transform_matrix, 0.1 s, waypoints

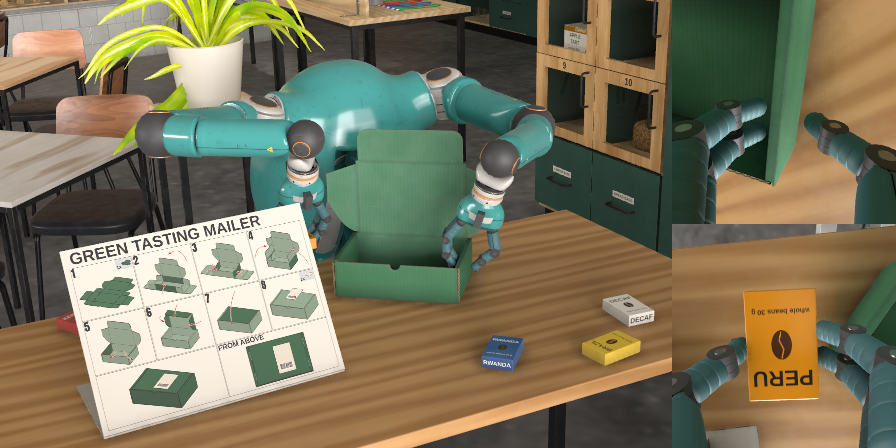R 380 -275 915, -38 3 -92, 7 100 0, 49, tips 0 -35 145, 12 31 146, -12 31 146. L 541 11 853, -31 -15 -94, 58 76 -31, 30, tips 0 25 146, 12 -22 147, -12 -22 147. Base. Camera 2121 -963 1608, -86 38 -34, 42 90 -5
right matrix: -0.921 0.070 -0.384 0.380 0.063 0.998 0.029 -0.275 0.385 0.003 -0.923 0.915; gripper: 0.049; thumb: 0.000 -0.035 0.145; index: 0.012 0.031 0.146; middle: -0.012 0.031 0.146
left matrix: -0.755 0.577 -0.312 0.541 0.638 0.756 -0.147 0.011 0.151 -0.310 -0.939 0.853; gripper: 0.030; thumb: 0.000 0.025 0.146; index: 0.012 -0.022 0.147; middle: -0.012 -0.022 0.147
base: 0.000 0.000 0.000

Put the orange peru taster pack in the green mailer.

right matrix: -0.910 0.168 -0.379 0.390 0.154 0.986 0.067 -0.250 0.385 0.003 -0.923 0.913; gripper: 0.034; thumb: 0.000 -0.020 0.142; index: 0.012 0.019 0.144; middle: -0.012 0.019 0.143
left matrix: -0.748 0.587 -0.311 0.550 0.648 0.748 -0.147 0.017 0.146 -0.311 -0.939 0.876; gripper: 0.044; thumb: 0.000 0.031 0.146; index: 0.012 -0.030 0.146; middle: -0.012 -0.030 0.147
